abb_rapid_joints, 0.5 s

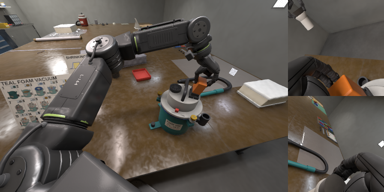R joints 122 71 -89 99 89 -69 19, 544 -345 421, 26 5 -96, 94 19 26, 35, tips 11 13 104, 20 61 105, 5 62 105, -9 36 47, -18 35 42. L joints 110 21 -90 77 119 -67 -30, 539 -26 331, 8 4 -100, -9 100 3, 28, tips 13 -17 104, 20 -58 105, 4 -58 105, -9 -36 47, -18 -35 43. Torso joints 753. Base. Head 28 43. Camera 128 36 569, 65 34 -68, 46 -89 0
T_ROB_R: MoveAbsJ [122.2,71.3,-89.5,98.6,89.4,-68.9,18.7], vmax, fine, tool0;
T_ROB_R: g_MoveTo 35.5;
T_ROB_R: Set_thumb [11.3,13.2,104.3];
T_ROB_R: Set_index [20.2,60.7,105.1];
T_ROB_R: Set_middle [4.6,61.8,105.1];
T_ROB_R: Set_ring [-8.9,35.9,47.2];
T_ROB_R: Set_little [-18.3,35.0,42.4];
T_ROB_L: MoveAbsJ [109.5,20.9,-90.4,77.3,119.2,-67.1,-30.4], vmax, fine, tool0;
T_ROB_L: g_MoveTo 27.7;
T_ROB_L: Set_thumb [13.4,-17.2,104.5];
T_ROB_L: Set_index [20.1,-57.6,105.2];
T_ROB_L: Set_middle [3.6,-57.5,105.4];
T_ROB_L: Set_ring [-8.7,-35.9,47.1];
T_ROB_L: Set_little [-18.2,-34.7,43.0];
Set_torso [753.0];
Set_base [0.0,0.0,0.0];
Set_head [27.5,43.0];

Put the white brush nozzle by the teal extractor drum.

T_ROB_R: g_MoveTo 20.6;
T_ROB_R: Set_thumb [17.3,52.2,90.3];
T_ROB_R: Set_index [17.3,39.0,97.3];
T_ROB_R: Set_middle [4.2,41.9,96.3];
T_ROB_R: Set_ring [-9.1,36.2,47.1];
T_ROB_R: Set_little [-17.7,34.3,43.0];
T_ROB_L: MoveAbsJ [107.2,22.7,-89.0,78.3,120.5,-65.2,-31.1], vmax, fine, tool0;
T_ROB_L: g_MoveTo 13.0;
T_ROB_L: Set_thumb [18.0,-56.9,87.1];
T_ROB_L: Set_index [16.8,-37.0,98.0];
T_ROB_L: Set_middle [4.7,-38.7,97.8];
T_ROB_L: Set_ring [-9.0,-35.4,46.8];
T_ROB_L: Set_little [-17.9,-34.7,42.9];
Set_base [-0.1,0.0,0.0];
Set_head [27.4,43.0];
